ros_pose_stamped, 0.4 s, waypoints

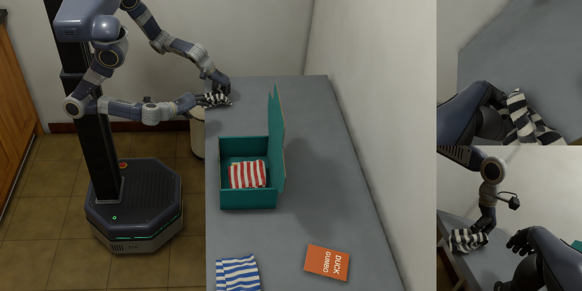R 359 -141 902, 49 37 -79, 63 47 61, 61, tips 15 9 124, 21 85 126, 4 85 125, -13 86 122, -27 88 110. L 463 30 827, -10 0 -100, -100 2 10, 0, tips 16 -41 123, 22 -56 125, 4 -55 125, -13 -51 122, -28 -52 109. Base. Camera 399 -1558 2044, 3 72 -69, 100 -4 0
right_pose: {position: {x: 0.3588, y: -0.1405, z: 0.9021}, orientation: {x: 0.423, y: 0.846, z: 0.290, w: 0.144}}
right_gripper: {position: 0.0615}
right_thumb: {thumb_x: 0.0146, thumb_y: 0.0087, thumb_z: 0.1245}
right_index: {index_x: 0.0214, index_y: 0.0854, index_z: 0.1255}
right_middle: {middle_x: 0.0037, middle_y: 0.0849, middle_z: 0.1255}
right_ring: {ring_x: -0.0130, ring_y: 0.0856, ring_z: 0.1216}
right_little: {little_x: -0.0274, little_y: 0.0876, little_z: 0.1095}
left_pose: {position: {x: 0.4628, y: 0.0300, z: 0.8267}, orientation: {x: 0.700, y: -0.713, z: -0.033, w: 0.035}}
left_gripper: {position: 0.0000}
left_thumb: {thumb_x: 0.0163, thumb_y: -0.0411, thumb_z: 0.1230}
left_index: {index_x: 0.0216, index_y: -0.0564, index_z: 0.1252}
left_middle: {middle_x: 0.0037, middle_y: -0.0550, middle_z: 0.1253}
left_ring: {ring_x: -0.0127, ring_y: -0.0510, ring_z: 0.1219}
left_little: {little_x: -0.0278, little_y: -0.0523, little_z: 0.1095}
base: {forward: 0.0000, left: 0.0000, turn_left: 0.000}

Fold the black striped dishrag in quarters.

right_pose: {position: {x: 0.3586, y: -0.1402, z: 0.9025}, orientation: {x: 0.423, y: 0.846, z: 0.290, w: 0.145}}
right_gripper: {position: 0.0617}
right_thumb: {thumb_x: 0.0146, thumb_y: 0.0084, thumb_z: 0.1244}
right_index: {index_x: 0.0214, index_y: 0.0856, index_z: 0.1255}
right_middle: {middle_x: 0.0038, middle_y: 0.0853, middle_z: 0.1255}
right_ring: {ring_x: -0.0130, ring_y: 0.0857, ring_z: 0.1217}
right_little: {little_x: -0.0273, little_y: 0.0876, little_z: 0.1095}
left_pose: {position: {x: 0.4756, y: 0.0300, z: 0.8263}, orientation: {x: 0.700, y: -0.713, z: -0.026, w: 0.028}}
left_thumb: {thumb_x: 0.0164, thumb_y: -0.0513, thumb_z: 0.1190}
left_index: {index_x: 0.0209, index_y: -0.0489, index_z: 0.1224}
left_middle: {middle_x: 0.0041, middle_y: -0.0508, middle_z: 0.1234}
left_ring: {ring_x: -0.0127, ring_y: -0.0518, ring_z: 0.1219}
left_little: {little_x: -0.0277, little_y: -0.0523, little_z: 0.1095}
base: {forward: 0.0003, left: 0.0003, turn_left: 0.000}
